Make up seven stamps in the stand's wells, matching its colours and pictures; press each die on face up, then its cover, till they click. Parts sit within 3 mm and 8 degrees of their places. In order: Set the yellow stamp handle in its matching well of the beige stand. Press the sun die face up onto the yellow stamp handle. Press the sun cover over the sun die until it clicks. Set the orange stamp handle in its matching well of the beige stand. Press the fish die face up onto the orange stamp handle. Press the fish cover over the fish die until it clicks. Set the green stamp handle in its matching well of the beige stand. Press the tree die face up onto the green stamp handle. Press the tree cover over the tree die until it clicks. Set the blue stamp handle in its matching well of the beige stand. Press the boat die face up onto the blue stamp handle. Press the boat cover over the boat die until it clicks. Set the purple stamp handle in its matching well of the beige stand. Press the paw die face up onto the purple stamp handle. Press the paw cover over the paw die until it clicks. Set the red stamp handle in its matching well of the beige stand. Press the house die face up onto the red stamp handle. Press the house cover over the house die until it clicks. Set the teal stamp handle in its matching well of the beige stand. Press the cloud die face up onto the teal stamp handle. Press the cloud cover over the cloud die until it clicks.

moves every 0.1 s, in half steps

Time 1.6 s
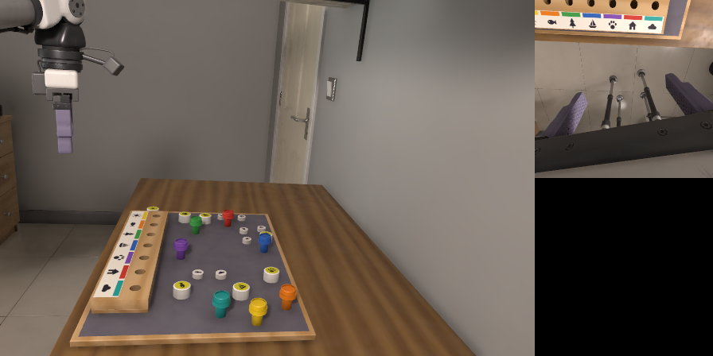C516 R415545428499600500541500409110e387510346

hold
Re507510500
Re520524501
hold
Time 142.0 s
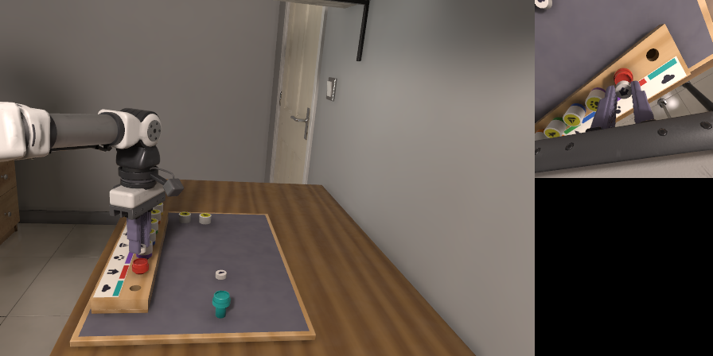C516 R447593427500600500473500404021e407527347

R501520502
R503536500
R501534502
R500522500
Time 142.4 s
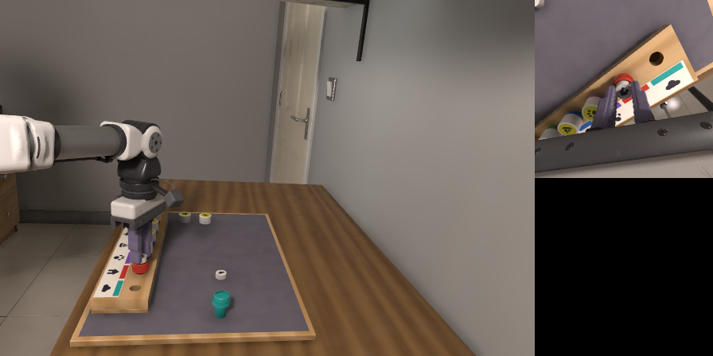C516 R447599427500600500472500404021e408530347

R500516500
R500516500
R500522500
R502524499
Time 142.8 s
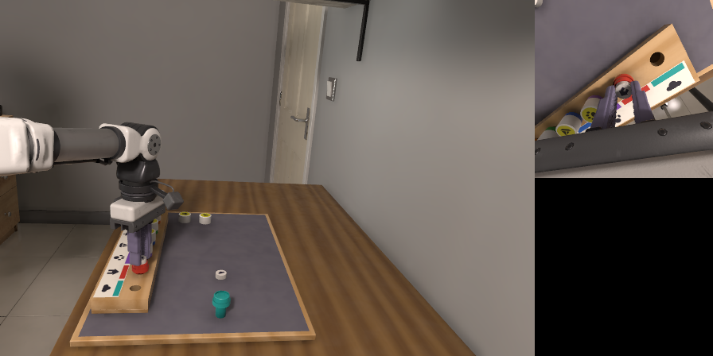C516 R447600427501600500472500404021e408530347

hold
hold
R500514500
R500506500
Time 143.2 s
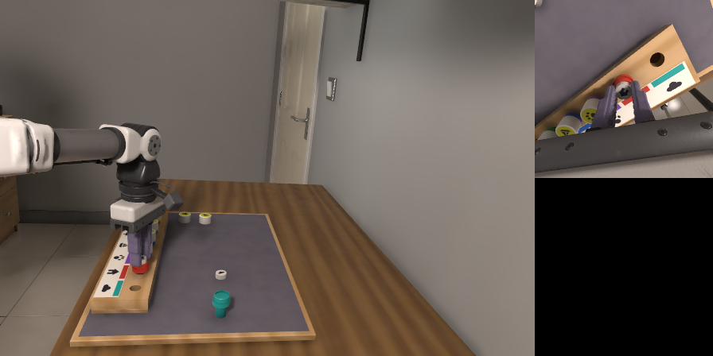C516 R447600427501600500473500404021e408530347

R500498500
R500492500
hold
R500494500
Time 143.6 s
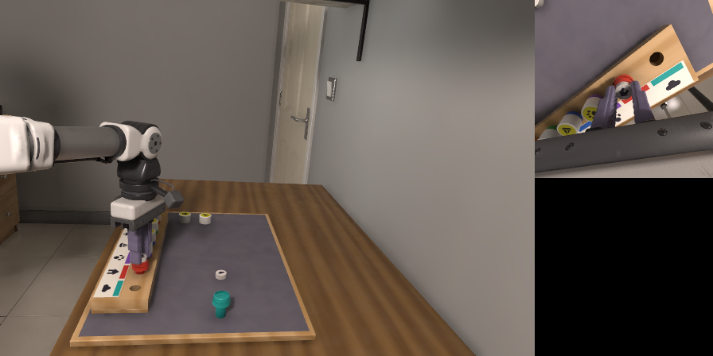C516 R447599427500600500472500404021e408530347

hold
hold
R500506500
R500510500500500500514
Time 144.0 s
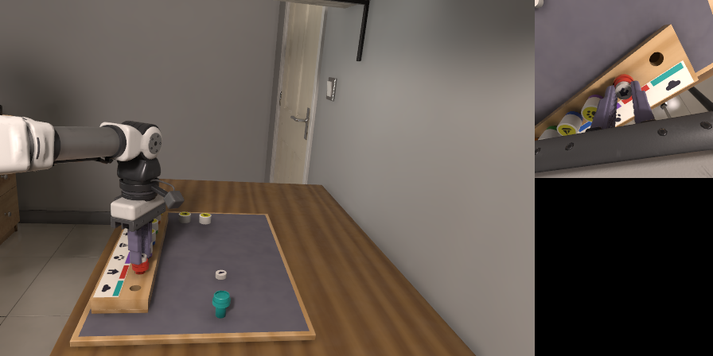C516 R447599427500600500472500404021e408530347

hold
hold
hold
hold
